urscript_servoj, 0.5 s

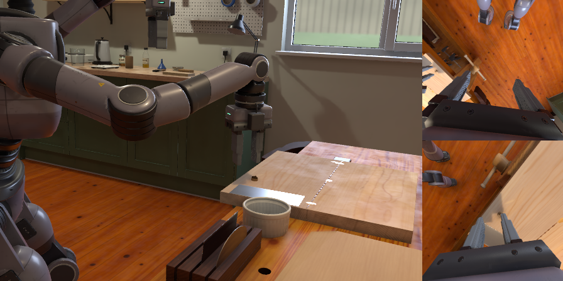R joints 67 41 -48 71 -114 105 -73, 545 -347 81, 3 5 -100, 100 5 4, 37. L joints 130 2 -98 69 -50 98 -113, 404 -12 325, 0 0 -100, 0 100 0, 94. Torso joints 358. Camera 148 -1215 352, 32 92 -24, 94 -32 4
servoj([1.1716, 0.7135, -0.8395, 1.2442, -1.9820, 1.8354, -1.2683]) # right
rq_move(154) # right
servoj([2.2758, 0.0369, -1.7191, 1.2078, -0.8719, 1.7171, -1.9695]) # left
rq_move(0) # left
set_torso([0.358])

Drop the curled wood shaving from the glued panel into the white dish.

servoj([1.2504, 0.6049, -0.9010, 1.0520, -2.0618, 1.8454, -1.2223]) # right
